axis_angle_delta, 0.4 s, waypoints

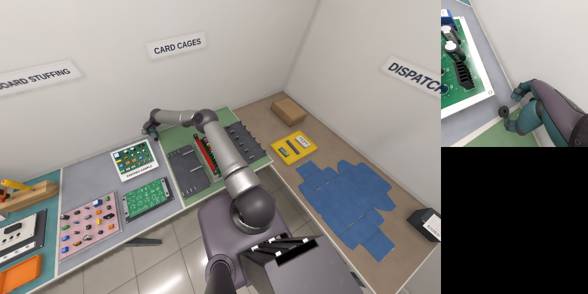R 730 339 51, 0 0 -100, 71 71 0, 47, tips 15 16 125, 24 77 125, 6 77 125, -10 40 66, -21 39 59. Base. Camera 10 131 823, 52 -19 -84, -34 -94 0

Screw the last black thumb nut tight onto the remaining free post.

position: 0.0 0.0 -1.4; rotation: 0.34 -0.44 0.83 0.6; gripper: 4.8; thumb: 0.0 0.0 0.0; index: 0.0 0.0 0.0; middle: 0.0 0.1 0.0; ring: 0.0 0.1 -0.1; little: 0.0 0.0 0.0
base: 0.0 -0.1 0.0
